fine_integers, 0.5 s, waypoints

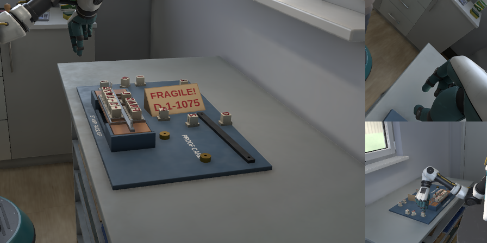R 418 -239 126, 0 0 -100, 1 100 0, 13, tips 15 27 124, 16 66 125, 6 44 74, -10 40 66, -21 39 59. Base. Camera 1 -1654 548, 45 79 -41, 88 -47 5
41828,-23905,12616,185,31408,-20,1340,1514,2663,12404,1551,6626,12546,648,4380,7395,-988,3990,6564,-2148,3865,5928,0,0,0

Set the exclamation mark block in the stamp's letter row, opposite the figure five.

47542,-31616,7193,1478,31398,-2,2511,1514,1863,12404,1551,7426,12546,644,4388,7414,-992,4004,6497,-2121,3857,5921,-8,17,0
